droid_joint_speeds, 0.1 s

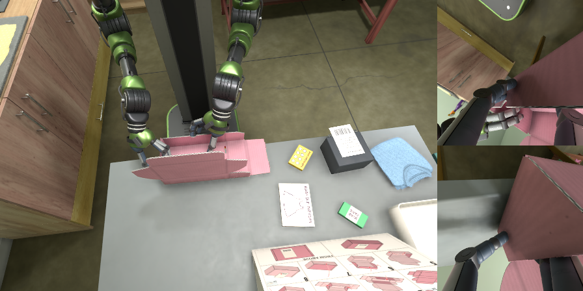R joints -13 -20 109 -29 -50 -59, 489 -125 37, 65 46 -60, -31 89 34, 8, tips 0 -10 143, 12 18 143, -12 11 146. L joints -20 -14 112 5 -63 -119, 399 3 46, -5 -65 -76, 86 36 -37, 69, tips 0 82 143, 12 3 147, -12 -12 145. Torso joints 660. Base. Camera 843 67 819, -46 1 -89, 12 99 -5

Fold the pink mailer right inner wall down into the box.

[0.00, 0.00, 0.00, 0.00, -0.01, 0.00, 1.00, 0.000, 0.000, 0.000, 0.000, 0.000, 0.000, 0.000, 0.000, 0.000, 0.01, 0.00, 0.00, 0.00, -0.01, 0.00, 0.57, 0.000, 0.000, 0.000, 0.000, 0.000, 0.000, 0.000, 0.000, 0.000, -0.002, 0.000, 0.000, 0.00]
